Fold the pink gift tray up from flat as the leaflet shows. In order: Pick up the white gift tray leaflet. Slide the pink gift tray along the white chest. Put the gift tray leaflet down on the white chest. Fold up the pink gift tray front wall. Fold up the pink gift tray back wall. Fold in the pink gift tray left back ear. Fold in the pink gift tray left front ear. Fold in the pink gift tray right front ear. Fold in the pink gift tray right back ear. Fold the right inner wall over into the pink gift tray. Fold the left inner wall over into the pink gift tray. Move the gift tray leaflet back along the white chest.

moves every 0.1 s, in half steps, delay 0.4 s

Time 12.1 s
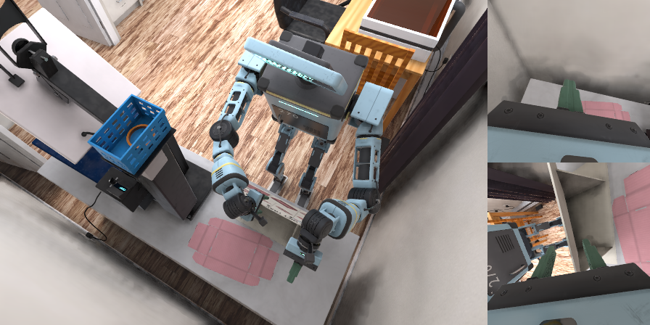C562 R502791353542585532455550426050e463753411 L520767278463564433413500549000e594775349

R500500500500500500460
R500500500500500500460
R500500500500500500466
hold
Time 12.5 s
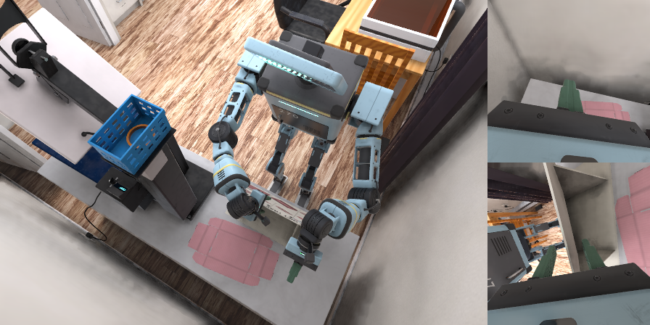C562 R504795355543585531455550426050e462755412 L520766278463564433413500549000e594775349

hold
hold
hold
R496466512500506500500
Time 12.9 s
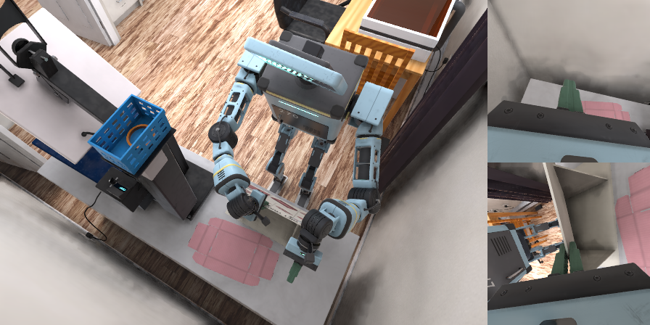C562 R504795355542585531455550426003e462755412 L520766278463564433413500549000e594775349

R489438524500512500500
R479448530502522499500
R473476532502532499500
R470490531501536497500
R472492530501536497500
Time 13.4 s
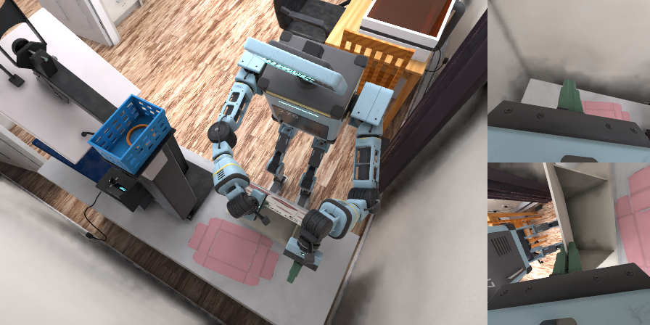C562 R503793355543585530454550426003e460755413 L520767277463564433413500549000e594775349

R474496529502534499500
R474496526502534499500 L497506502
R473496525502536499500 L476536511506502498500e503500501
R470498524502536499500 L455570522513504498500e500498500
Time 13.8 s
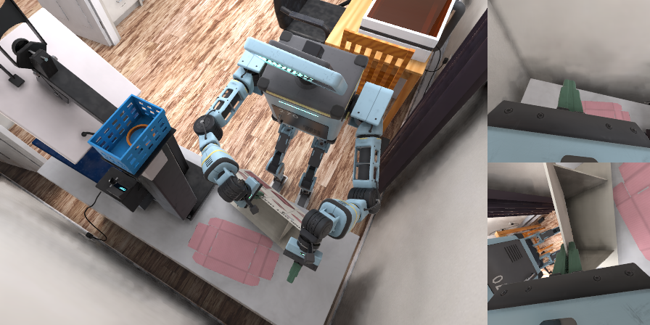C562 R498786362548585520439549438003e445755422 L520767278463564433413500549000e594775349

R469498522500534500500 L449584524513504498500e491504504
R471496521500534500500 L447586525513504498500e478516510
R469498522502534499500 L449588531515504497500
R466498522502534499500 L452586536513504498500
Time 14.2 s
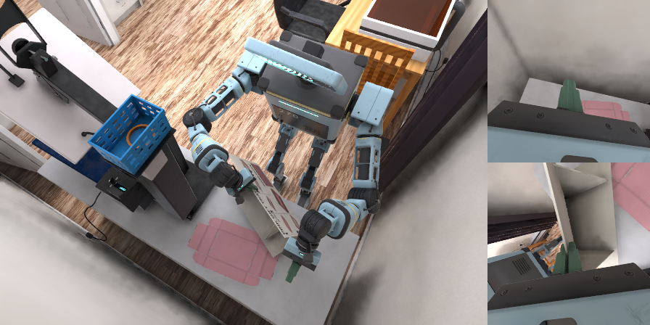C562 R493785368552585506424550457003e433758433 L517770279462565434413499549000e594775349

R465498520501534497500 L453584538513502498500
R465498520499534498500 L453586538513504498500
R465498520500536500500 L455584541514504500500
R464498518502536499500 L460584545516504499500
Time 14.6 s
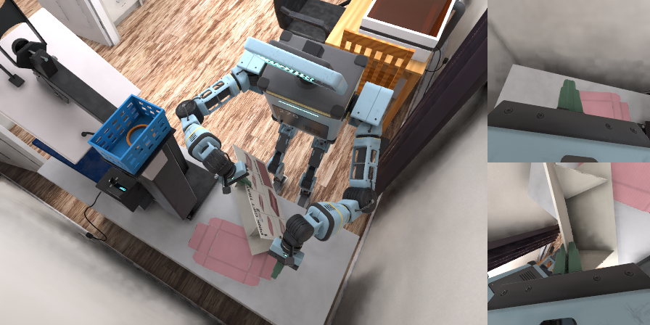C562 R486785373552585492416550479003e425759445 L506789284462572443414496551000e590778351

R464498518502534499500 L460584548515504497500
R464498518500534500500 L460584548513504498500
R464498518499536498500 L461582554513504498500e476516518
R463498520499536498500 L465582556515504497500e478514517
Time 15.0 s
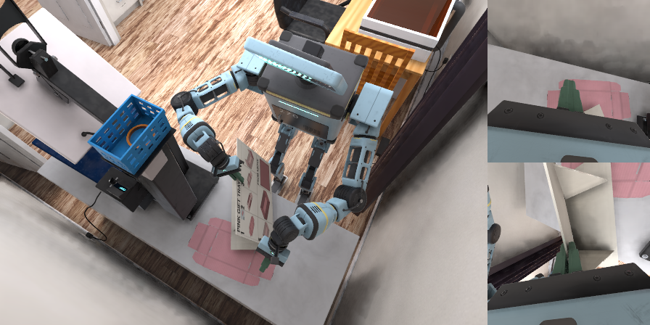C562 R478785377548585477413550503003e418759457 L496807293461578451415491553000e583784356

R462498518500536500500 L465578556515504497500
R465498516500532500500 L468576554513504498500
R478498510499520498500 L480546535509502499500
hold
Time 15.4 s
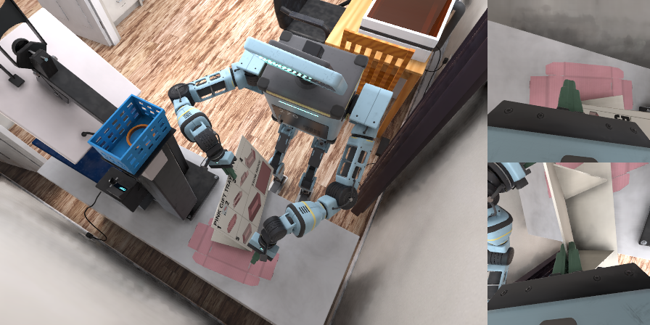C562 R470785381540585465418550527003e415758467 L488826304461584461417487554000e577789361

R500498500500500500500
hold
L500506500
L500544500
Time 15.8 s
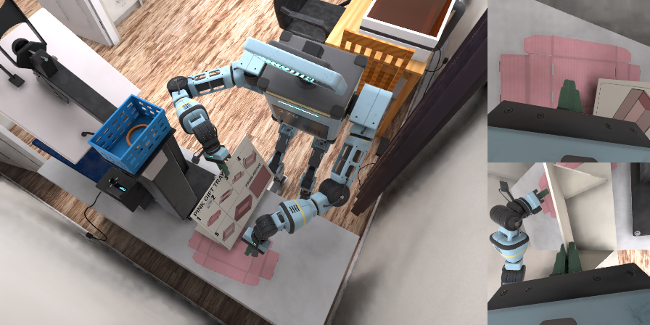C562 R463785385531585457426550545003e413757476 L482841314462588470418483554000e572792365

L500580500
L500568500501500502500
L499532498
L500516500
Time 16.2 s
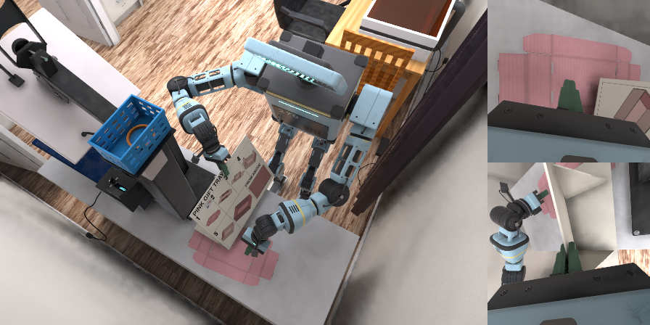C562 R463785385531585457426550545003e413757475 L482841314462588470418483554000e572792365

L503518501
hold
R499500498 L503518501
hold
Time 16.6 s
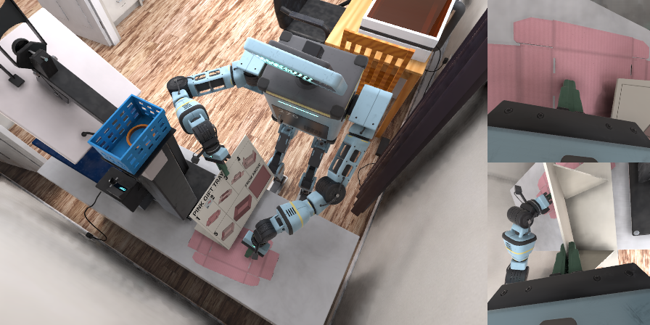C562 R463785385531585457426550545003e413757475 L481853314461587471418482554000e569794368

hold
L521516489
L541514478
L558514467
L557514467501500497500
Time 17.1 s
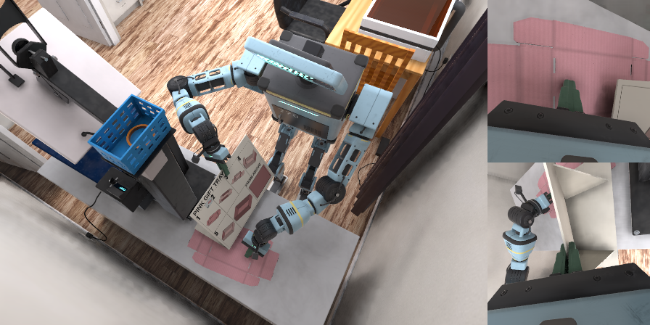C562 R464785385531585457426550545003e413757475 L481853314461587470418482555000e569794369

L557512467
L554508472
L537496480
L515484493
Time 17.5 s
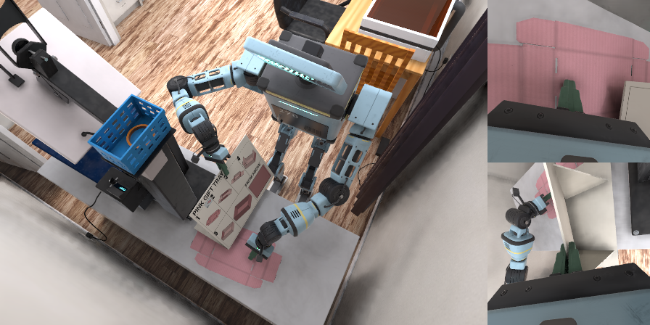C562 R463785385531585457426550545003e413757476 L487853311460587470419481555000e574795367

L472474509
L437474520497500499500
L420478528
L426482526
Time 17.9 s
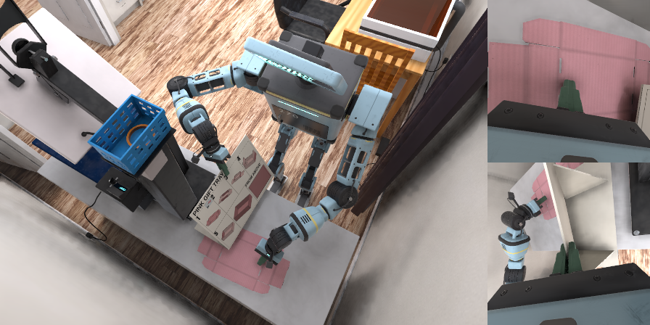C562 R463785385531585457426550545003e413757475 L496853305461587471418482555000e582796364

L457488514
hold
hold
L501500502
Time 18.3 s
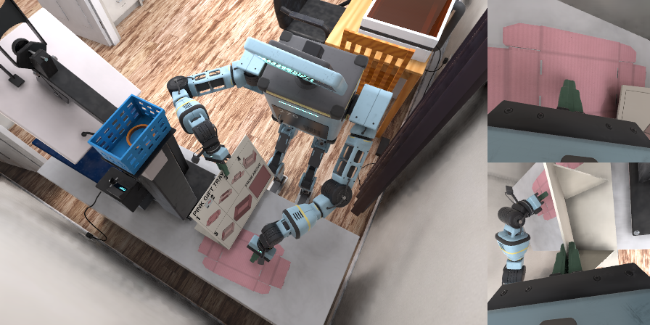C562 R463785385531585457426550545003e413757475 L485848309462587470418483555000e573792365

hold
L498504501
L499520503499498498500
L498534504
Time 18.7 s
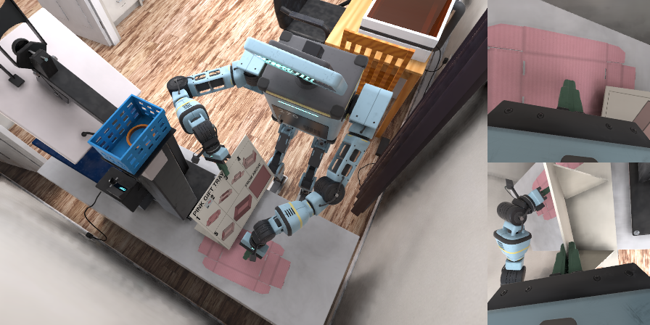C562 R463785385531585457426550545003e413757475 L480846311462587469418483555000e567790366

L498534504
L498524501
L500518500
L500514500
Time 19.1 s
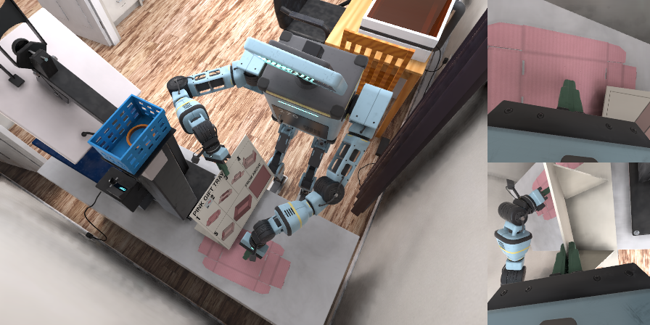C562 R463785385531585457426550545003e413757475 L480848311462587469418484554000e567790367

hold
hold
hold
hold
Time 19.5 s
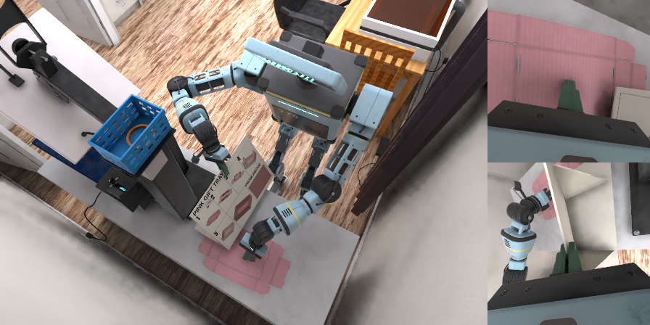C562 R463785385531585457426550545003e413756475 L479853311462587469418484554000e564791369

L508510516503500501500
L516510535506500501500
L528510558508502502500
L536508574510502501500e569554510
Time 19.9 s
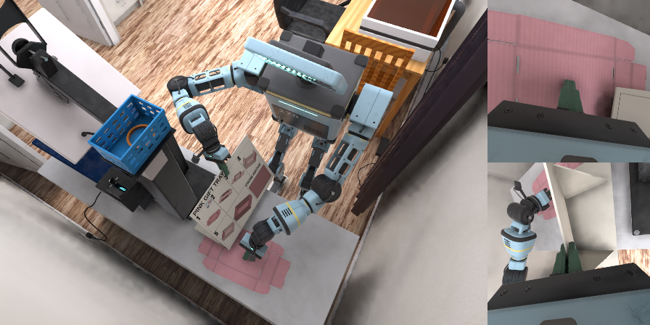C562 R464785385531585457426550545003e413757475 L479853311462587468418484554000e564791369

L541508581510502501500e565550515
L539508582510502501500
L538508580510502501500
L539508582512502500500
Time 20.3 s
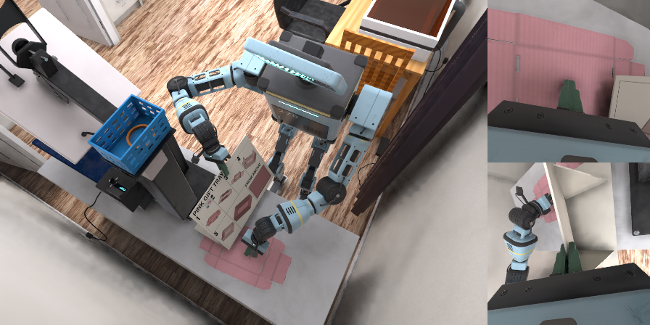C562 R463785385531585457426550545003e413757476 L481853316461587470418482554000e572796368

L539508582512502500500
L539508582509502499500
L539508582509502499500
L539508582511502498500
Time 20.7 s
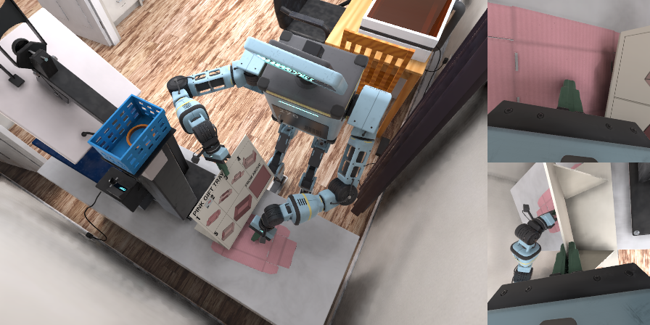C562 R463785385531585457426550545003e413756476 L490853335459588476419477555000e586805371

L539508582511502498500
L539508582509502499500
L537508583509502499500
L538508580509502499500
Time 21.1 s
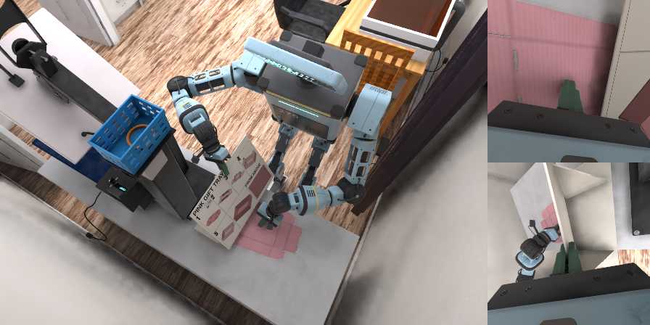C562 R463785385531585457426550545003e413756476 L497853351459589482420474554000e596811375

L532508567508502497500
L523508547507500496500
L513508527505500497500
hold
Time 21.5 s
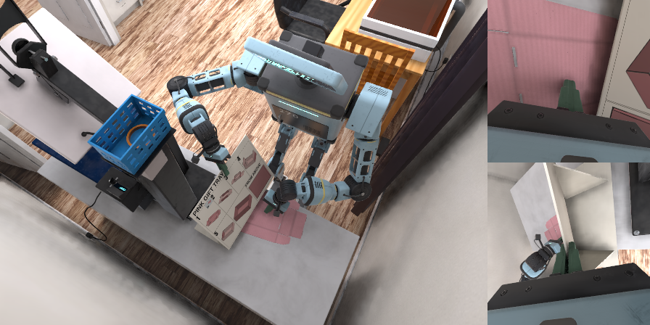C562 R463785385531585457426550545003e413756476 L505854368458590488421470554000e604815380

L503506505
hold
L504500502
L521476499
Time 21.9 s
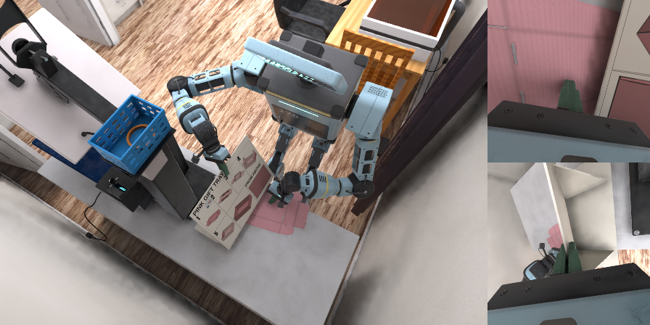C562 R463785385531585457426550545003e413756476 L510854378459591492421469553000e608817384

R501498494497504499500 L538452492502498499500
R504498466498516501500 L558454483503492498500
R506500436500528500500e512496442 L575474483507486496500
R508500421499536498500e518494429 L582486480508484495500
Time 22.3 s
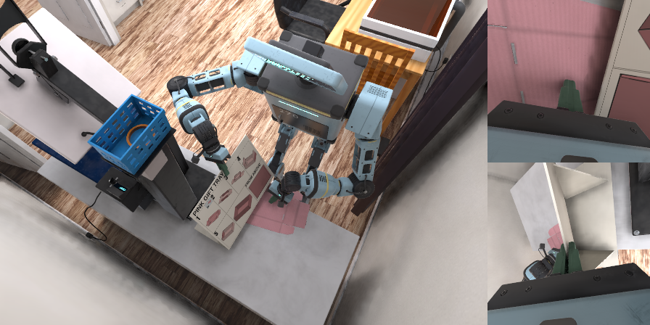C562 R463785385531585457426550545003e413756476 L511853379460591493421469553000e609817384

R506498422499536498500 L581488481508482495500
R506498425499536498500 L582486483507482496500
R507498426497536499500 L577488486506484494500
R509500425498536501500 L548494490
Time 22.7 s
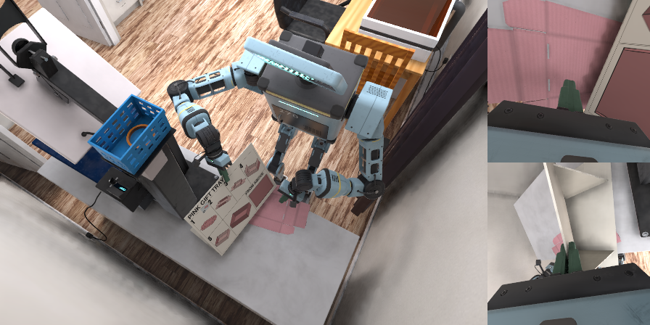C562 R464785375524585453433549556003e414756469 L524845375462592493416469546000e618815381

R507500426500536500500 L517498496502498499500
R508498428499534498500
R508498428497534499500
R507500431498536501500
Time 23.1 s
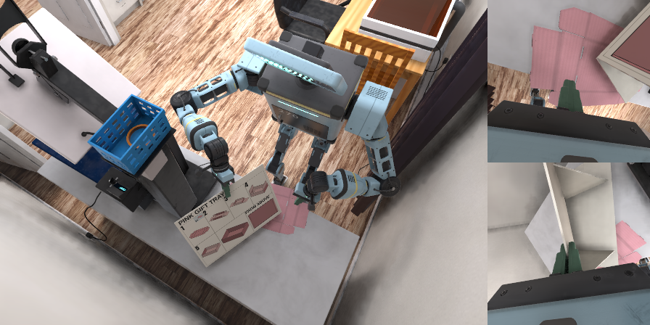C562 R465785359510585448452550572003e419756454 L541842371466594492410471533000e633811382

R505498435498536501500
R501498440497536499500
R498500442499536498500
R493502445500534500500
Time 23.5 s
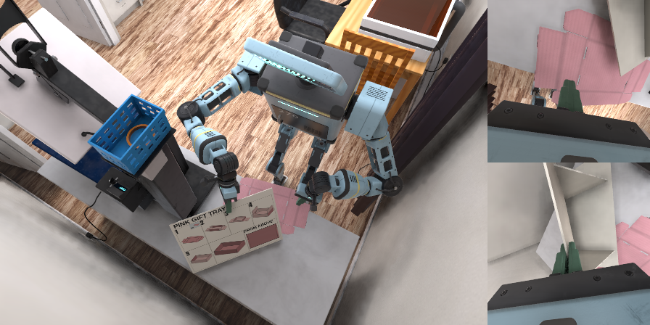C562 R467785343495585447473550582003e428755438 L541842371466594493410470533000e635810382

R491500446498534501500
R488502448498536501500
R487506451498536501500
R487510454498536501500
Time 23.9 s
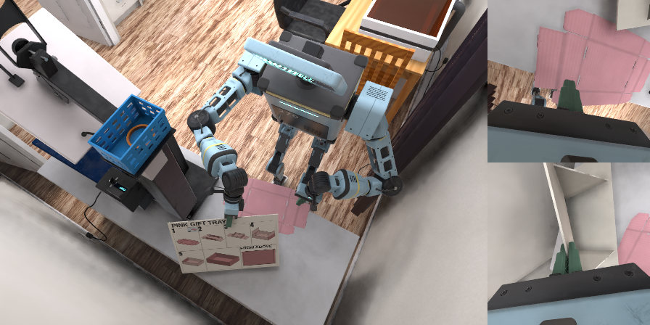C562 R467785329481585451497549587003e440753425 L541842371466594493410471533000e635810382

R488516460498536501500
R489530472498534501500 L500500500
R492540484498530501500
R494534494498518501500
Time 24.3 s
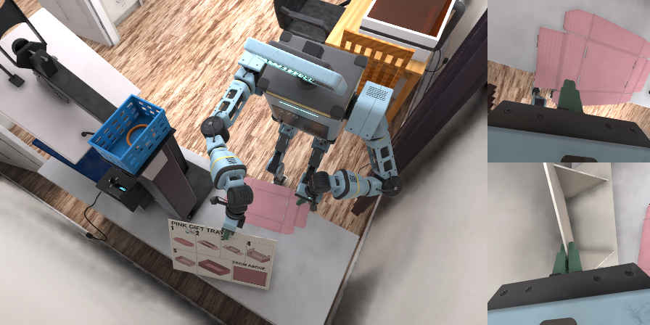C562 R464787318469585458521549584003e455751415 L541842371466594493410471533000e635810382

R497518499
R497508499
R498504501501500502500
hold
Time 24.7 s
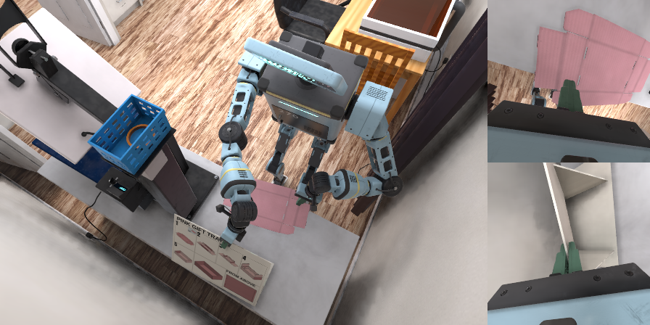C562 R462794313459585466541550577003e473750408 L541842371466594493410470533000e635810382

hold
R498502501504500502517
hold
R500502500501502502500
hold
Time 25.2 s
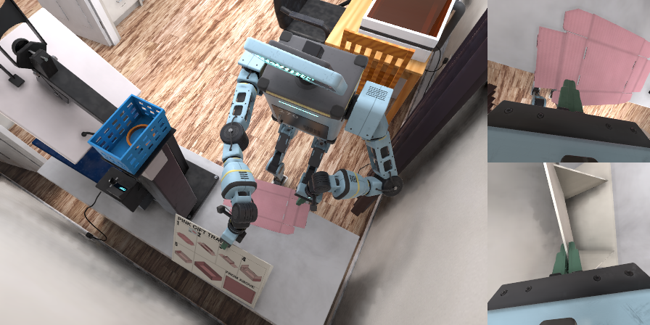C562 R462795312459585466541551576003e474751408 L541842371466594493410470533000e635810382

R501498502500500500524
hold
R500496500500500500515
R500496500
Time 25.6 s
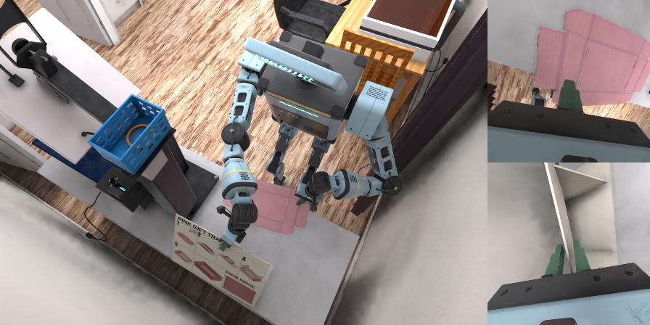C562 R461795312459585467541550576020e475751407 L541842371466594493410470533000e635810382

R504484502
R513462508
R518446512
R519444514
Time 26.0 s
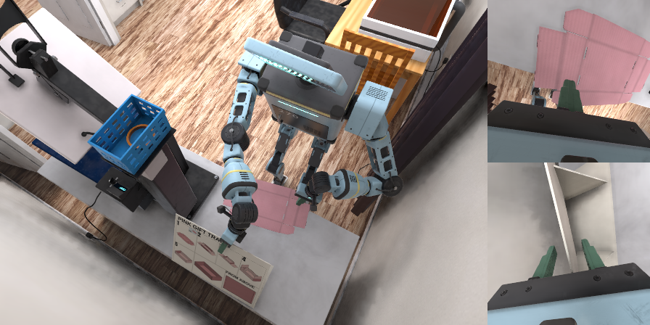C562 R462795313458585467541550576049e475751407 L541842371466594493410470533000e635810382

R522454524502498499500
R528468539502496499500
R529488552502492499495
R528518554502480496500
